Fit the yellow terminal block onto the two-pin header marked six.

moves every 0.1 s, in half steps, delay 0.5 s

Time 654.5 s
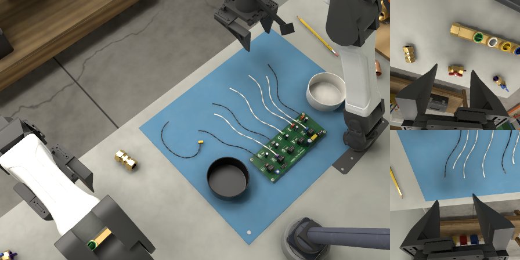C564 R534713418501600498430499428075 L432715312502600501431502428075

hold
L506500506501512502500
L517498515500532506493
L536502528499556509500
L560506544497578511496
L580506555497592509500
L588502558499598509496
L583502564499598509500
L577510566496598508496
L579512563494598506500
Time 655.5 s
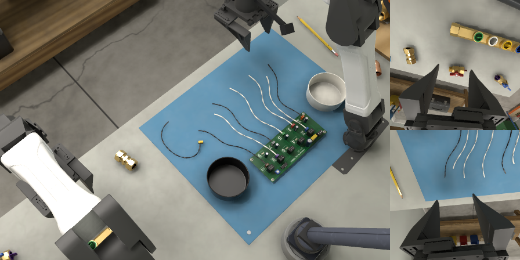C564 R534713418501600498430499428075 L435716314501600500424501435064

L581510556489598504495
L583510551487598504500
L584510553485598505496
L583508558487598504500
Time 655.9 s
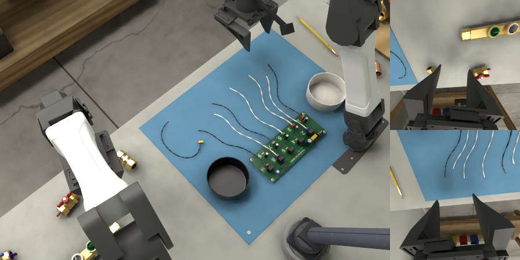C564 R534713418501600498430499428075 L449718323499600497404499474056

L582502562489600504496
L581502565489600506500
L583502564489600506496
L585510570492600507500
